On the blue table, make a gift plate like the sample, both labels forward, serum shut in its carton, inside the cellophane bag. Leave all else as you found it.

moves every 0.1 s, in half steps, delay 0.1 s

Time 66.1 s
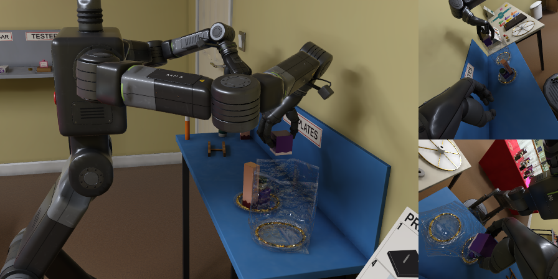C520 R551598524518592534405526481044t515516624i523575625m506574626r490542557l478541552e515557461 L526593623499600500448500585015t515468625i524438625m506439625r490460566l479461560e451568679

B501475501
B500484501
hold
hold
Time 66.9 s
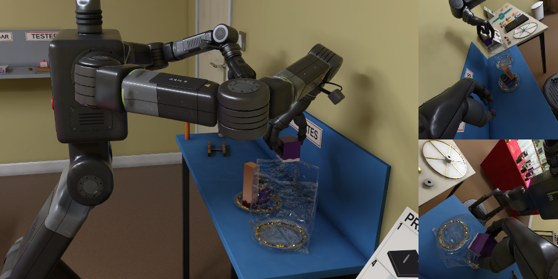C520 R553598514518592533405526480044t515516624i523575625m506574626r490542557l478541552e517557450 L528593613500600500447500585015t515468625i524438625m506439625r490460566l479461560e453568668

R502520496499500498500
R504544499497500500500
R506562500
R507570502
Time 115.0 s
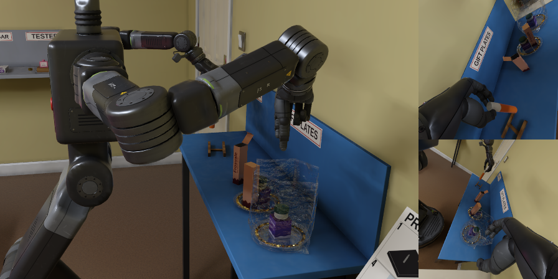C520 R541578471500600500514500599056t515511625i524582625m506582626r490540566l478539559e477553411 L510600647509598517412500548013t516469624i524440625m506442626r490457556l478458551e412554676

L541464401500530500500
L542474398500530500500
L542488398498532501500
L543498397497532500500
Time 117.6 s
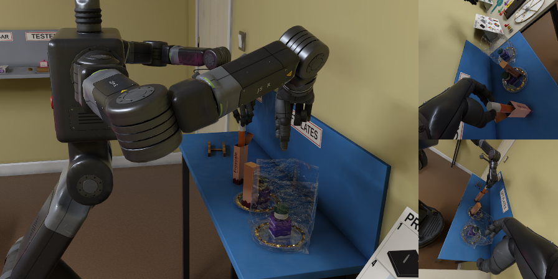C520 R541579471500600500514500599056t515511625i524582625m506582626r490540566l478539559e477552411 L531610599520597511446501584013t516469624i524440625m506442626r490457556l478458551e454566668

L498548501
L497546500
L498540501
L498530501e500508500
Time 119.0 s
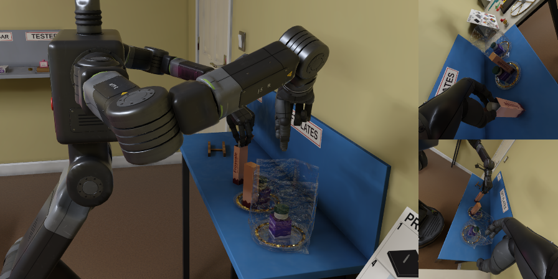C520 R541579471500600500514500599056t515511625i524582625m506582626r490540566l478539559e477552411 L531626599520597511446502584015t516470625i524440625m506441627r490457556l478458551e453572667

Lt500501499i500497499m500497499
Lt500502500i500496500m500497500
Lt500507500i500490501m500489500r500500503l500501503
Lt500505500i500488501m500491499r500501504
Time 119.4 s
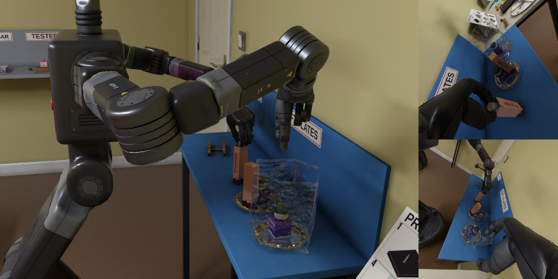C520 R541579471500600500514500599056t515511625i524582625m506582626r490540566l478539559e477553411 L531626599520597511446502584019t516472624i524439624m506438626r490457556l478458551e453572667

Lt500503500i500488501m500494499r500502507l501502506
Li500492501l500501503
L498488501t500502500i500493501m500498500r500499504l500500503
L498468501r500500502l500500502
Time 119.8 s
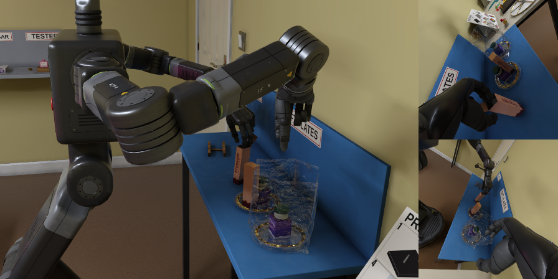C520 R541579471500600500514500599056t515511625i524582625m506582626r490540566l478539559e477552411 L531626599520597511446502584034t515477624i524425625m506430625r490459562l478460556e453572667

L498450501t500504500i500498500m500495500r500500502
L498444501i500503500r500501502
L498454501l501500501
L498476501
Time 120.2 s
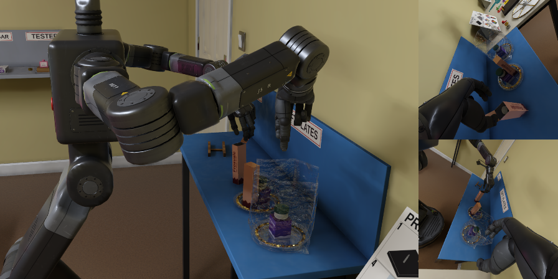C520 R541579471500600500514500599056t515511625i524582625m506582626r490540566l478539559e477552411 L531618599520597511446502584041t515480624i524422626m506426625r490459565l478460558e453569668

hold
Ll500501501
hold
hold
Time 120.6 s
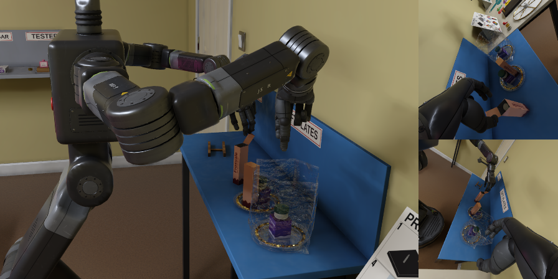C520 R541579471500600500514500599056t515511625i524582625m506582626r490540566l478539559e477552411 L531615599520597511446501584041t515481624i524425626m506425625r490459566l479460559e453568668

hold
hold
hold
hold
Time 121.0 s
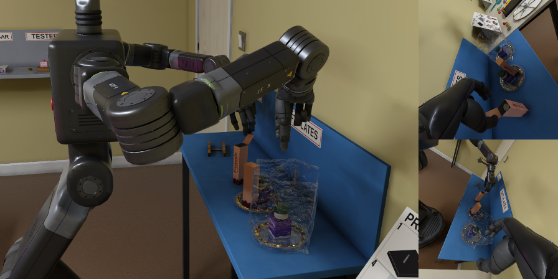C520 R541579471500600500514500599056t515511625i524582625m506582626r490540566l478539559e477552411 L531615599520597511446501584041t515481624i524425626m506425625r490459566l478461559e453568668

R498506534502506499500t500499500i500501500m500501500 L496474522497500503500
R495516568503512500500t500498500i500503500m500503500e511498504 L493450543495502507500
R492522594504516499500e519500507 L491430563494500511500
R491524606506518498500t500498500m500503500e526500512 L489424570493500514500
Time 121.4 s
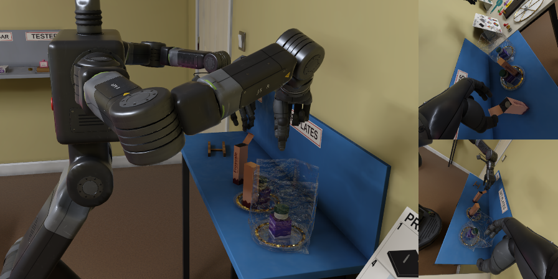C520 R541580477500600501518499598058t515510625i524583626m506583626r490540566l478539559e478553411 L531611603518598510447502585041t515481624i524425626m506425625r490459566l478461559e451565669

R492526610506518498500t500498500i500502500e533506517 L487420574493500514500
R493526609509518498500t500497500i500502500m500502500e540506521 L488416571493502514500
R495528610509518498500t500497500i500503500m500503500e549506529 L488418571493502514500
R495526607507518496500t500497500 L488422569495500512500
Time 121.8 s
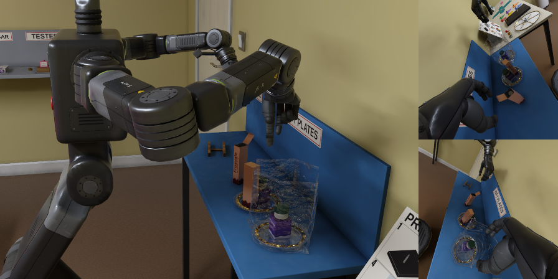C520 R540586499501600505530495595063t515508625i524586626m506586626r490540566l478539559e485553415 L528594617509599505447501585041t515481624i524425626m506425625r490459566l478461559e445559672

R493526609505518496500t500497500i500503500m500503500 L488428563494500511500
R492526607506518498500t500497500i500503500m500503500 L491440550495500510500
R493528609507518496500t500497500i500503500 L495464531
R492528607507520496500t500497500i500503500m500503500 L498486510500500503500
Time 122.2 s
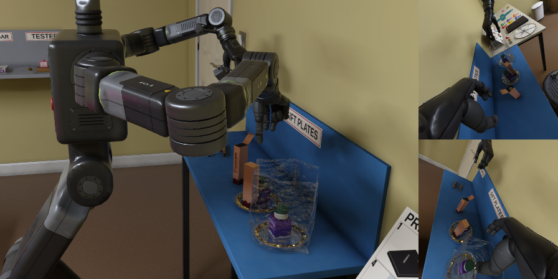C520 R538593525504599509543490590071t515504625i524590626m506590626r490540566l478539559e501556427 L525579631501600500447501585041t515481624i524425626m506425625r490459566l478461559e444554673

R492528607507520496500e567512577
R494526606506520495500t500497500i500503500m500503500e563518583
R494524606506518495500e560526597
R492526607506518495500t500497500i500503500m500503500
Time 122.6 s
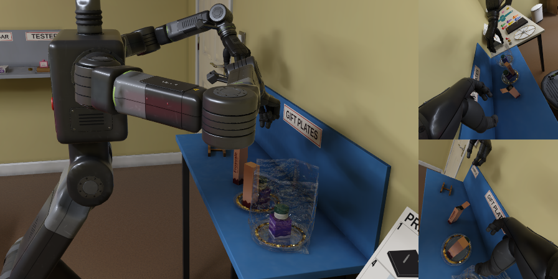C520 R537598545508599512553485583076t515501625i524592626m506592626r490540566l478539559e512558440 L525578632500600499447500585041t515481624i524425626m506425625r490459566l478461559e445554673

R494526606506520495500
R492526604506520495500t500497500i500503500m500503500
R492526604506518495500e527534617
R492528604506518495500t500497500i500503500m500503500e518528616
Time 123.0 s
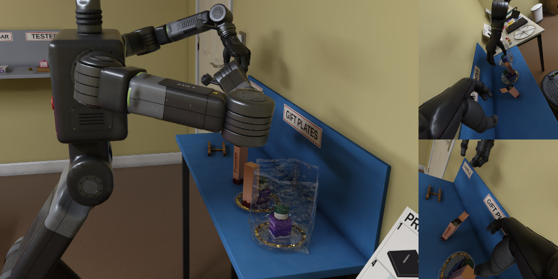C520 R536604568513598515564481575082t515498625i524596626m506595626r490540566l478539559e521566463 L525579632500600500447500585041t515481624i524425626m506425625r490459566l478461559e445554673

R492528604506518495500
R492526604505518493500t500498500i500502500m500503500
R493522593503518495500
R494518576505514496500t500499500
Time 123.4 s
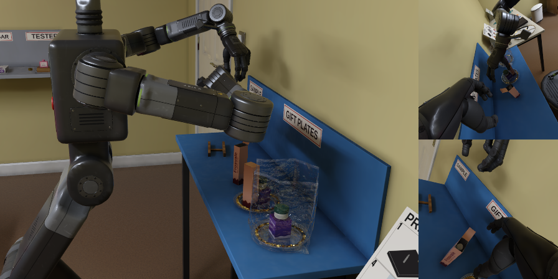C520 R535611593519597516573475564089t515495625i524599626m506599626r490540566l478539559e522574494 L525579632500600500447500585041t515481624i524425626m506425625r490459566l478461559e445554673

R497510542503508497500
hold
R499498496
hold
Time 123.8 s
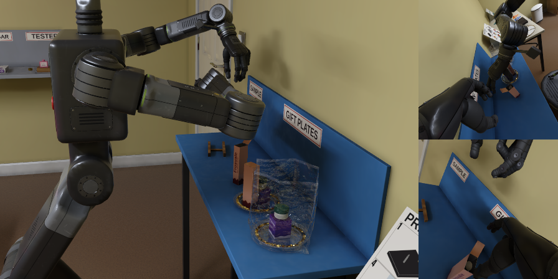C520 R534613602521596516576474560091t515494624i524600626m506600626r490540566l478539559e521575500 L525579632500600500447500585041t515481624i524425626m506425625r490459566l478461559e445554673

hold
hold
R499524498e497506503
R499550498e493520501
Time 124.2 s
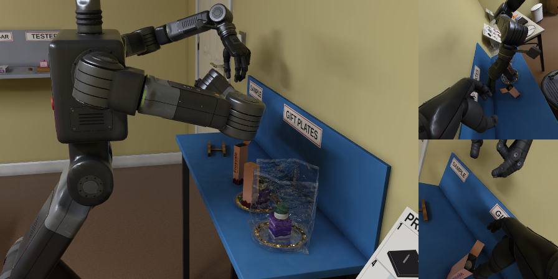C520 R534613602521596516576473560091t515494624i524600626m506600626r490540566l478539559e521576500 L525579632500600500447500585041t515481624i524425626m506425625r490459566l478461559e445554673

R497564497e490532501
R497558497t500502500i500498500m500498500
R497540497502500499500i500499500m500500499
R496516495502500496500t500507502i500497501m500497500r500500498l501500498
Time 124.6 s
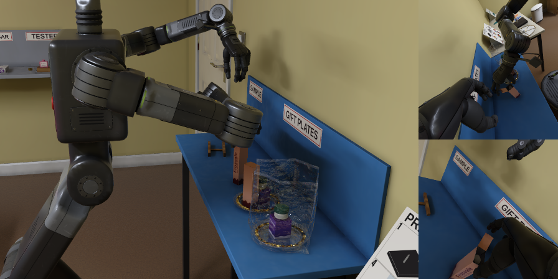C520 R534626601521596516576474560088t515495625i524598626m506599626r490540566l478539559e519582500 L525579632500600500447500585041t515481624i524425626m506425625r490459566l478461559e445554673

R495504494503500495500t500503500i500496500m500497500r500500501l501500500
R495498494505500493500i500499500m500499500r500500501
R495496494508500491500t500504500i500499500m500498500r500500499l500500499
R495496494511500488500t500499499i500499499m500496500r500501500l500500501
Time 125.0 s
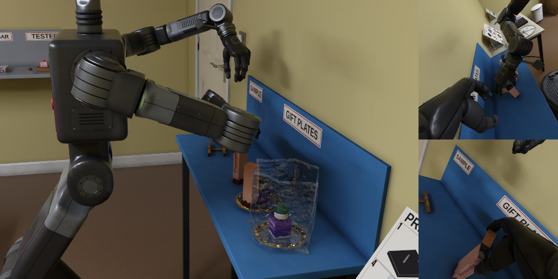C520 R534627601525595519574469559082t515499625i524596626m506597625r490540566l479539559e518584498 L525578632500600500447500585041t515481624i524425626m506425625r490459566l478461559e445554673

R492496494512500487500t500502500i500497500m500495500r500501500
R492496494513500484500t500503499i500495499m500495500r500500501
R489496491514500480500t500508500i500496500m500495500
R488496489517500477500t500504500i500494500m500495500e491522484
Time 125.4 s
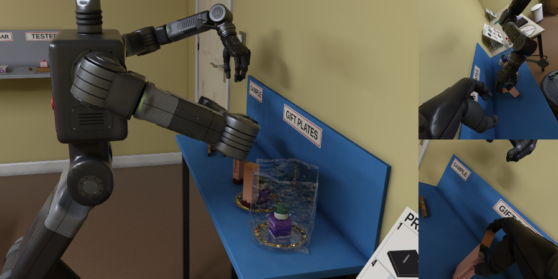C520 R533627600533591526571458556076t515502625i524593626m506592625r490541566l479539560e517587496 L525579632500600500447500585041t515481624i524425626m506425625r490459566l478461559e445554673

R487496488517500480500t500504500i500499500m500495500
R488498489516500481500t500505500m500495500
R488500489514500483500t500508500m500495500
R488500492513500484500t500505500m500495500 L499498498
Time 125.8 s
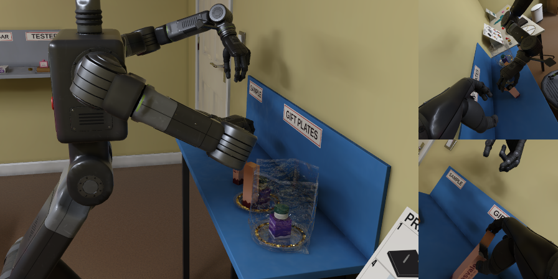C520 R531626599546581536564442550065t515507625i524589625m506586625r490540566l479539560e515592492 L525578632500600500447500585041t515481624i524425626m506425625r490459566l478461559e445554673

R489500491513500484500m500495500
R491502492511500485500t500503500m500495500
R492502491510500487500m500495500
R492502491510500487500t500505500m500495500e493510498
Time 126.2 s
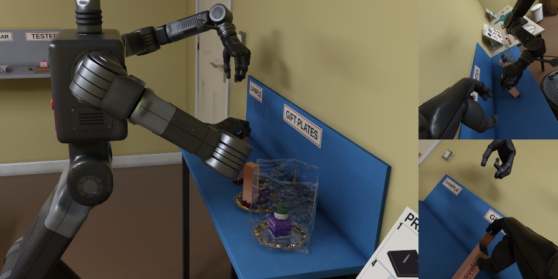C520 R529626598554572543557431545057t515513625i524590625m506580626r490540566l479539560e513597490 L525579632500600500447500585041t515481624i524425626m506425625r490459566l478461559e445554673

R492504491509500489500t500508500m500494500
R492504494508500491500t500505500m500494500
R492504494508500491500t500505500m500494500
R492502494506500492500t500504499m500494499
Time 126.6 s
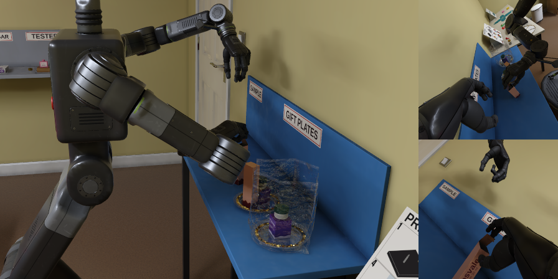C520 R528627597560564548550423540046t515520625i524590625m506572626r490540566l479539560e511600489 L525579632500600500447500585041t515481624i524425626m506425625r490459566l478461559e445554673

R492502494503500495500m500494499
R495504494503500497500t500506500m500494500
R496504495500500500500t500508500
R496504495497500503500t500509500m500495500
